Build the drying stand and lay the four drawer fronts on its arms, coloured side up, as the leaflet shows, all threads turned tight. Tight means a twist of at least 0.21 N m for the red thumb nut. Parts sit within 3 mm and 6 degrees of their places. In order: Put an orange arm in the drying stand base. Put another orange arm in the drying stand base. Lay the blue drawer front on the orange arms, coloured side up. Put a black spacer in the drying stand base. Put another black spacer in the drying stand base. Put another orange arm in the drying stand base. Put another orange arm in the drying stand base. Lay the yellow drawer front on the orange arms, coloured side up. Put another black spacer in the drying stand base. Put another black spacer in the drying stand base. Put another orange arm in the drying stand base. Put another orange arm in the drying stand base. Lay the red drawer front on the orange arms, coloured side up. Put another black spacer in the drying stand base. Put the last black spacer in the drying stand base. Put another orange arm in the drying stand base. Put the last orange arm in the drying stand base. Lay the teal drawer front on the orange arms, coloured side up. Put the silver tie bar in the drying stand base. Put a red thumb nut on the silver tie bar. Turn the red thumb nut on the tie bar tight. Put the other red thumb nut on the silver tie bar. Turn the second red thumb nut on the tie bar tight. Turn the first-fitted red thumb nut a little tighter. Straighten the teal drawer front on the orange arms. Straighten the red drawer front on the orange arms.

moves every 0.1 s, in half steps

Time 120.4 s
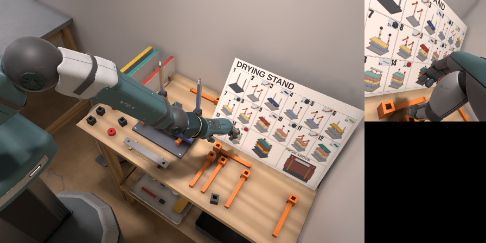C553 R533691378522596515596476513046t515516624i524577626m507577625e430587348

B546500500
B535500500
B525500500
B513500500
hold
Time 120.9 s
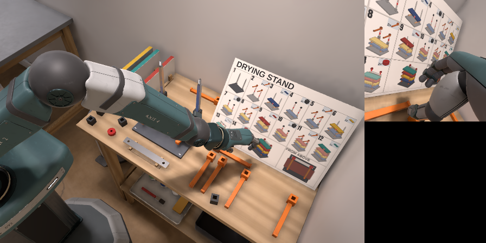C553 R545692370522596515596476513046t515516624i524577626m507577625e444587339

hold
hold
hold
hold
hold
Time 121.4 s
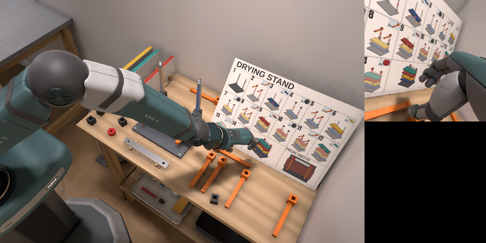C553 R545691371522596515596476513046t515516624i524577626m507577625e444587339

R498508487510510501500
R499520472522522503500
R499528460532532504500
R499532453539538504500
R498536449541540503500
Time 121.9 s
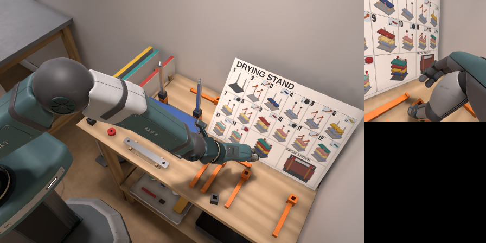C553 R544697363525591532596479484046t515516624i524577626m507577625e446589336

R496538448541540503500
R496536448541540503500
R496534450539538503500
R496532456535534501500
R497528463532528500500
